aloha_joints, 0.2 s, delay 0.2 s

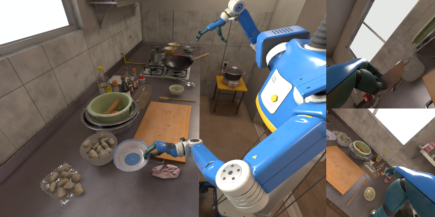R joints -15 75 58 125 89 -99 20, 365 -447 459, 0 0 -100, 100 0 0, 96, tips 15 -37 107, 21 130 107, 4 130 108. L joints 46 43 -89 95 -35 -89 120, 619 190 110, 74 24 -63, -60 -18 -78, 0, tips 14 -41 124, 21 -52 125, 2 -54 125. Torso joints 769. Base. Camera 460 636 734, 15 -79 -60, -98 -19 0
[0.805, 0.743, -1.557, 1.661, -0.613, -1.555, 2.087, 0.00, 0.014, -0.041, 0.124, 0.021, -0.052, 0.125, 0.002, -0.054, 0.125, -0.266, 1.311, 1.012, 2.185, 1.546, -1.721, 0.347, 1.00, 0.015, -0.037, 0.107, 0.021, 0.130, 0.107, 0.004, 0.130, 0.108, 0.769, 0.000, 0.000, 0.000]

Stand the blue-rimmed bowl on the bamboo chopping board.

[0.833, 0.627, -1.624, 1.727, -0.662, -1.599, 2.018, 0.00, 0.022, -0.077, 0.104, 0.018, -0.025, 0.110, 0.004, -0.042, 0.118, -0.266, 1.310, 1.012, 2.185, 1.545, -1.720, 0.347, 1.00, 0.016, -0.037, 0.106, 0.021, 0.130, 0.108, 0.004, 0.130, 0.108, 0.769, 0.000, 0.000, 0.000]
